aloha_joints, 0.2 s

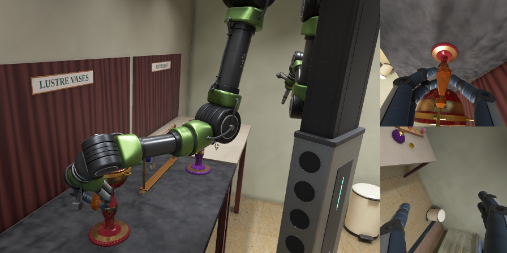R joints 57 -6 132 11 -104 17, 346 -597 1174, 46 -74 -50, 0 -56 83, 126, tips 0 -75 146, 12 74 147, -12 74 147. L joints 85 6 86 -131 82 -35, 252 589 962, 36 -43 -83, 76 65 -1, 17, tips 0 18 144, 12 -19 146, -12 -12 145. Torso joints 806. Base. Camera -439 933 1395, 68 -68 -27, -69 -72 6
[1.481, 0.100, 1.495, -2.281, 1.425, -0.603, 0.13, 0.000, 0.018, 0.144, 0.012, -0.019, 0.146, -0.012, -0.012, 0.145, 1.000, -0.099, 2.303, 0.197, -1.819, 0.298, 1.00, 0.000, -0.075, 0.146, 0.012, 0.074, 0.147, -0.012, 0.074, 0.147, 0.806, 0.000, 0.000, 0.000]

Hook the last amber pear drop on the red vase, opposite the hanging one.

[1.441, 0.075, 1.535, -2.319, 1.410, -0.559, 0.02, 0.000, 0.009, 0.141, 0.012, -0.007, 0.142, -0.012, -0.009, 0.143, 1.000, -0.099, 2.302, 0.197, -1.819, 0.297, 1.00, 0.000, -0.075, 0.146, 0.012, 0.074, 0.147, -0.012, 0.074, 0.147, 0.806, 0.000, 0.000, 0.000]
